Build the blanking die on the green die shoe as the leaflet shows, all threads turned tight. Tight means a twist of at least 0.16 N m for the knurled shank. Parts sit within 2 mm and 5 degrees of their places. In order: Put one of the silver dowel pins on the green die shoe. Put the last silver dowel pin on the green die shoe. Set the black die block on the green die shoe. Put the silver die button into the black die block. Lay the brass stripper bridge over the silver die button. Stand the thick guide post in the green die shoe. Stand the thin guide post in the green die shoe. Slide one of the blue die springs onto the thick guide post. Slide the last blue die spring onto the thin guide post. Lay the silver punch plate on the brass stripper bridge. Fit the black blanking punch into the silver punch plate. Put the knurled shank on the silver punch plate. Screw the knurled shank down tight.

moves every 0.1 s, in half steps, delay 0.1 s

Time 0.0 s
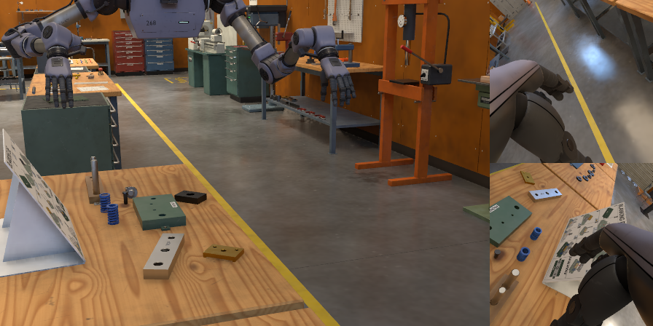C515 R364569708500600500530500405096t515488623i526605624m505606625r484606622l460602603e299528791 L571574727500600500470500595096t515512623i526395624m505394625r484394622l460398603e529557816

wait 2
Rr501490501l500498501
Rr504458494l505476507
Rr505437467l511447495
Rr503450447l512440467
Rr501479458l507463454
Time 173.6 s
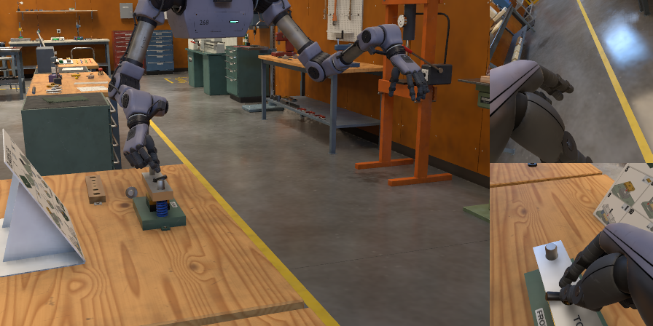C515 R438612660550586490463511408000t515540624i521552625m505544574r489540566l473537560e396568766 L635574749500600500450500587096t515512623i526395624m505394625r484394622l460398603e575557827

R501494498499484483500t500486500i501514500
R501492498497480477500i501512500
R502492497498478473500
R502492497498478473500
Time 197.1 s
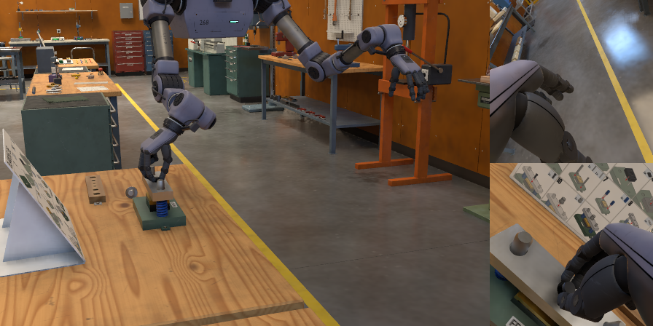C515 R438617659499600500411499454013t515533624i522561625m505561625r488543556l472540551e437566750 L635574749500600500450500587096t515512623i526395624m505394625r484394622l460398603e575557827

Rt500497500i500503500m500503500
Rt500492500i501507500m500507500r500499503l500499502
Rt500490500i501507500r500499505l500499504
Rt501491500r500499505l500499504
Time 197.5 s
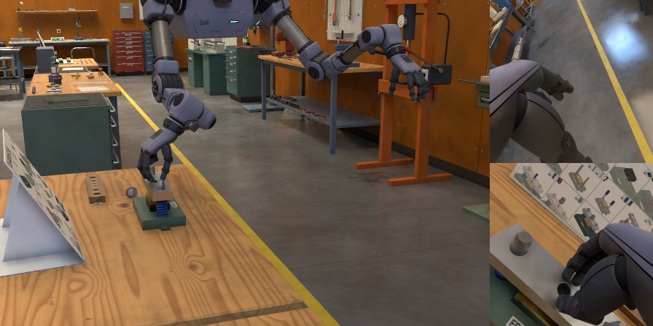C515 R438617659499600500411499454026t515526624i522567625m505567625r488542559l472539553e437566750 L635574749500600500450500587096t515512623i526395624m505394625r484394622l460398603e575557827

Rt501496500r500499505l500499505
Rt500501500r500499505l500499504
Rr500499504l500499503
Rt500502500l500499502
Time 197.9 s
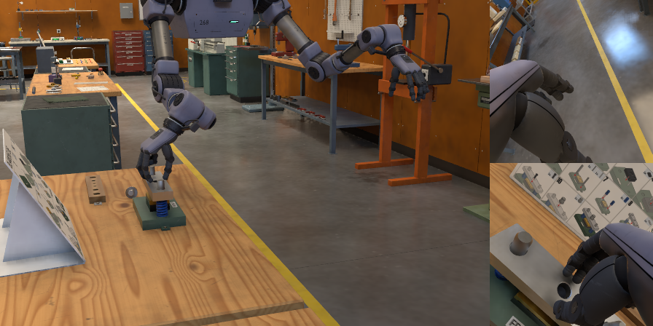C515 R438617659499600500411499454030t515523624i522569625m505569625r489541565l473538558e437566750 L635574749500600500450500587096t515512623i526395624m505394625r484394622l460398603e575557827

R500496500t500499500i500503500m500503500
R500480500t500494500i501506500m500507500
R497464505496504500500t500493500i501507500m500507500
R488450521489508498500t500495500
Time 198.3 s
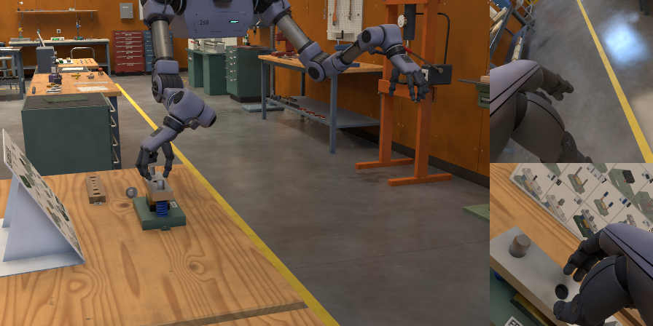C515 R438613659499600499411498454040t515519624i523574625m505575625r489540566l473538559e437566750 L635574749500600500450500587096t515512623i526395624m505394625r484394622l460398603e575557827

R477446542486512496500
R461464570483514494500
R449486589481516493500
R444506602481516493500
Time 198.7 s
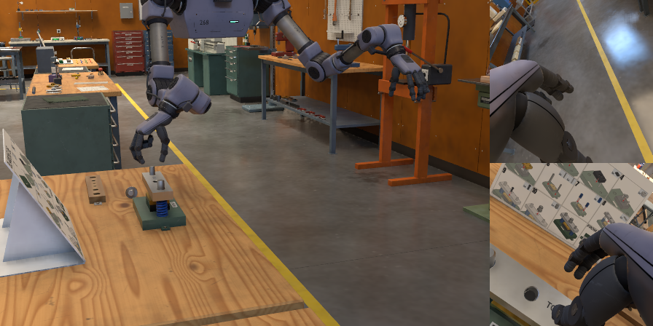C515 R431606671502599486407497463044t515517624i523576625m505576625r489540566l473538559e427573764 L635574749500600500450500587096t515512623i526395624m505394625r484394622l460398603e575557827

R443512603480518495500
R442514601480518495500
R443516599479516492500
R445526595479516492500
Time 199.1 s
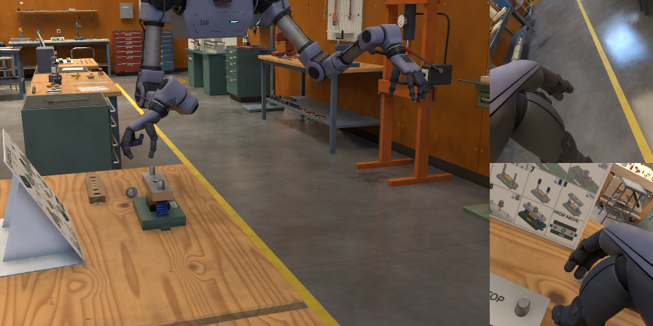C515 R418609694504595469403497477044t515517624i523576625m505576625r489540566l473538559e412575787 L635574749500600500450500587096t515512623i526395624m505394625r484394622l460398603e575557827

R451542590480516495500
R462566571480516495500
R474580547483516494500
R486580527484514495500
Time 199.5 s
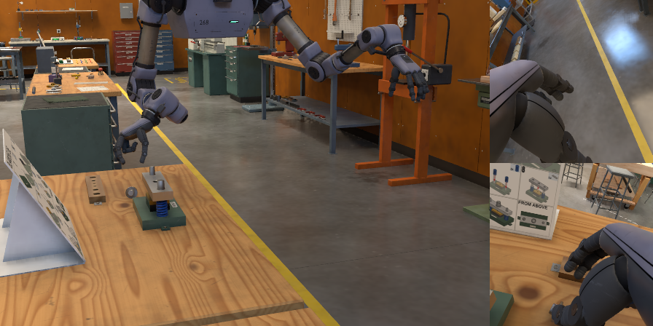C515 R411620706504590457401498487044t515517624i523576625m505576625r489540566l473538559e404572805 L635574750500600500450500587096t515512623i526395624m505394625r484394622l460398603e575557827

R493572515486510496500
R499556506490506497500
R498540503495504497500
R500522500
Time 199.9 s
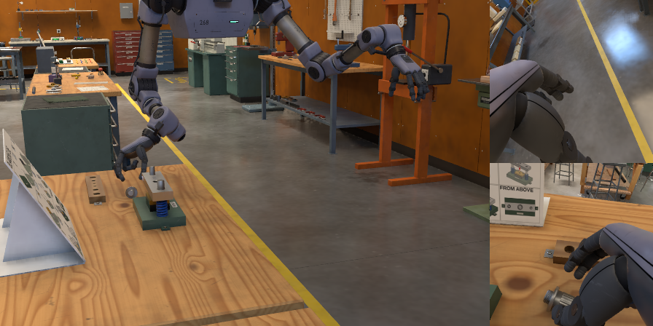C515 R410632707503587450400500493044t515517624i523576625m505576625r489540566l473538559e406572807 L635574749500600500450500587096t515512623i526395624m505394625r484394622l460398603e575557827

hold
hold
hold
R500512500500502500500t500501500i500499500m500499500
R500526500t500502500m500498500
